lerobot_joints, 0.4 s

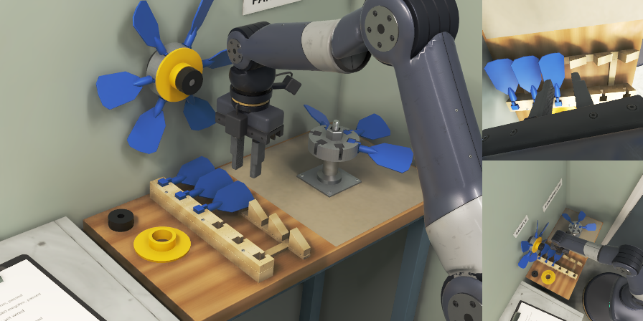R joints 14 41 69 0 69 76, 568 -123 106, 0 -1 -100, -100 -1 0, 30. Torso joints 507. Base. Camera -160 814 831, 53 -67 -52, -76 -64 5
{"j1.pos": 13.5, "j2.pos": 41.2, "j3.pos": 69.3, "j4.pos": -0.3, "j5.pos": 69.2, "j6.pos": 75.8, "grip.pos": 27, "t1.pos": 506.7, "forward.pos": 0.0, "left.pos": 0.0, "turn_left.pos": 0.0}

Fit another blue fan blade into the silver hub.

{"j1.pos": 8.4, "j2.pos": 46.5, "j3.pos": 66.8, "j4.pos": -0.3, "j5.pos": 66.6, "j6.pos": 91.0, "grip.pos": 27, "t1.pos": 506.7, "forward.pos": -0.1, "left.pos": 0.0, "turn_left.pos": 0.0}
